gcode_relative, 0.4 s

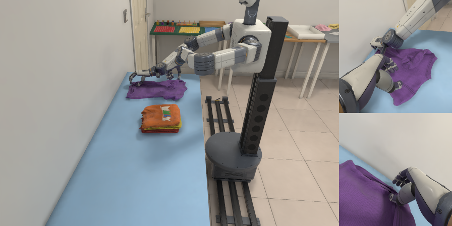R 784 -14 31, 57 16 -81, 80 11 59, 32, tips 15 23 124, 21 70 125, 4 70 125, -13 71 122, -28 72 109. L 485 54 123, -13 -8 -99, -85 53 7, 34, tips 15 -22 124, 21 -71 125, 4 -71 125, -12 -72 122, -27 -75 110. Base. Camera 428 1546 816, 5 -83 -55, -100 -7 1

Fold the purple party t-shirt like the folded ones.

T1 G91 G1 X1.1 Y-2.4 Z-1.0 A-0.1 B5.5 C-5.1 S31.1
T1 M100 (thumb) 0.0 1.2 0.0
T1 M100 (ring) 0.0 -2.9 0.0
T1 M100 (little) -0.1 -3.0 0.0
T2 G91 G1 X-9.6 Y-36.6 Z-11.8 A0.0 B-1.3 C4.0 S26.2
T2 M100 (thumb) -0.1 -7.5 -0.2
T2 M100 (index) 0.0 4.3 0.0
T2 M100 (middle) 0.0 2.1 0.0
T2 M100 (ring) 0.0 5.1 0.0
T2 M100 (little) 0.0 6.3 0.0
